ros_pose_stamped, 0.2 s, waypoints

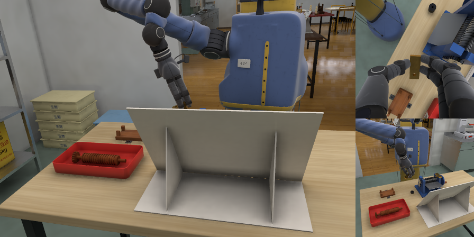R 665 -150 136, -18 26 -95, 79 61 2, 20, tips 0 -21 176, 15 21 178, -15 22 178. Camera 1589 312 492, -82 -43 -38, -44 89 -7
pose: {position: {x: 0.6652, y: -0.1496, z: 0.1359}, orientation: {x: -0.435, y: -0.886, z: -0.079, w: 0.141}}
gripper: {position: 0.0198}
thumb: {thumb_x: 0.0000, thumb_y: -0.0208, thumb_z: 0.1757}
index: {index_x: 0.0152, index_y: 0.0214, index_z: 0.1778}
middle: {middle_x: -0.0152, middle_y: 0.0217, middle_z: 0.1778}

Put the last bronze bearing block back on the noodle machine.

pose: {position: {x: 0.6752, y: -0.1351, z: 0.1829}, orientation: {x: -0.280, y: -0.954, z: -0.035, w: 0.104}}
gripper: {position: 0.0048}
thumb: {thumb_x: 0.0000, thumb_y: 0.0012, thumb_z: 0.1657}
index: {index_x: 0.0152, index_y: 0.0025, index_z: 0.1708}
middle: {middle_x: -0.0152, middle_y: 0.0028, middle_z: 0.1708}
